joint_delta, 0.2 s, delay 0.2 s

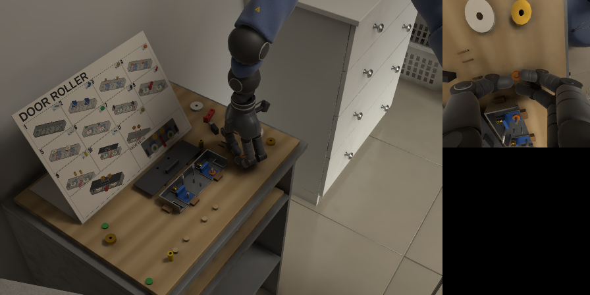R joints 20 123 -60 128 -44 5 21, 296 -708 18, 0 0 -100, 6 100 0, 6, tips 0 -17 158, 15 15 160, -15 9 159. Torso joints 626. Base. Camera 956 56 1023, -44 -57 -69, -79 61 0

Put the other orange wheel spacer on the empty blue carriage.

R505520513506491521498494t500503499i500497499m500499500 B500500500
